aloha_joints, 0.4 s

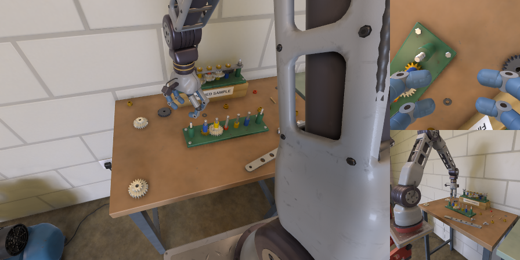R joints -9 22 116 -1 43 -31, 764 74 85, 0 -1 -100, 76 65 -1, 48, tips 19 -32 131, 18 32 131, -18 32 130, -18 -32 130. Torso joints 377. Base. Head -15 48. Camera 300 169 497, 65 -18 -74, -26 -97 0
[-0.160, 0.378, 2.023, -0.011, 0.745, -0.534, 0.38, 0.019, -0.032, 0.131, 0.018, 0.032, 0.131, -0.018, 0.032, 0.130, -0.018, -0.032, 0.130, 0.377, 0.000, 0.000, 0.000, -0.265, 0.829]

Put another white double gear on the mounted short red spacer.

[-0.349, 0.510, 1.797, 0.002, 0.837, 0.034, 0.38, 0.019, -0.032, 0.131, 0.018, 0.032, 0.131, -0.018, 0.032, 0.130, -0.018, -0.032, 0.130, 0.377, 0.000, 0.000, 0.000, -0.265, 0.829]
